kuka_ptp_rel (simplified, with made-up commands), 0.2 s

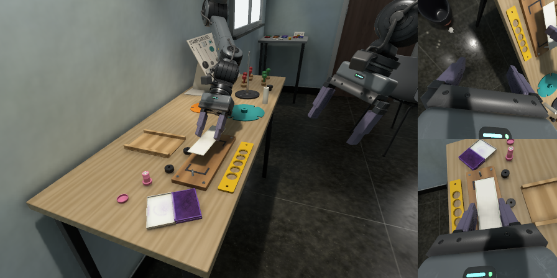R joints -18 22 -30 95 23 -30 -157, 404 -227 72, 72 -4 -69, -5 -100 1, 49. L joints 33 32 -55 93 -66 -35 -99, 446 88 171, 13 -33 -94, -65 -74 17, 94. Torso joints 621. Base. Camera 955 10 408, -79 -34 -51, -37 93 -4

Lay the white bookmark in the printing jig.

R: PTP_REL {A1 1.24, A2 0.17, A3 -0.23, A4 -1.98, A5 -2.48, A6 1.48, A7 0.87}
R: GRIP(46.3)
